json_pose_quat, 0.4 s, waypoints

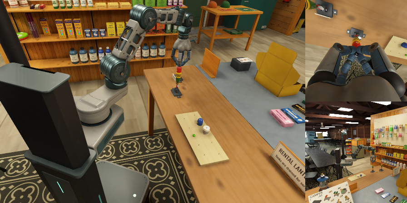R 609 -270 1008, 0 0 -100, -100 -5 0, 8, tips 0 -12 156, 13 0 156, 0 15 157, -14 0 156. Base. Camera -453 -452 1505, 76 25 -60, 33 -94 2
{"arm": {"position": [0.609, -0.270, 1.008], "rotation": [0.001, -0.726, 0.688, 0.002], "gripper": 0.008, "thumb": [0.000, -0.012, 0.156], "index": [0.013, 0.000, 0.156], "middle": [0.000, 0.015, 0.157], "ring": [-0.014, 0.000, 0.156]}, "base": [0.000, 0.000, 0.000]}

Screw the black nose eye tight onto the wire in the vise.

{"arm": {"position": [0.607, -0.272, 1.009], "rotation": [0.001, -0.651, 0.759, 0.002], "gripper": 0.000, "thumb": [0.000, -0.002, 0.151], "index": [-0.003, -0.002, 0.147], "middle": [0.000, -0.001, 0.148], "ring": [0.002, -0.002, 0.147]}}
